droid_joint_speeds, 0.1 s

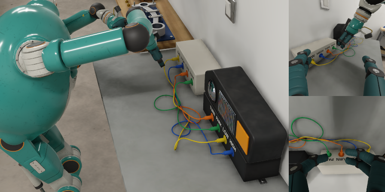R joints 118 37 -87 105 76 -76 -1, 498 33 127, 40 5 -91, -12 99 0, 37, tips 0 -28 130, 12 27 131, -12 26 131. L joints 5 45 18 140 -97 48 -113, 412 195 176, 64 -74 -22, -76 -65 -2, 126, tips 0 75 145, 12 -74 147, -12 -74 147. Torso joints 438. Base. Camera 278 -1656 1097, 7 83 -55, 99 -11 -4

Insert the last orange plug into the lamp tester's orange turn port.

[0.09, 0.13, 0.04, 0.41, -0.12, -0.12, 0.37, 0.63, 0.000, 0.000, 0.000, 0.000, 0.000, 0.000, 0.000, 0.000, 0.000, 0.00, 0.00, 0.00, 0.00, 0.00, 0.00, 0.00, 0.00, 0.000, 0.000, 0.000, 0.000, 0.000, 0.000, 0.000, 0.000, 0.000, 0.000, 0.000, 0.000, 0.00]
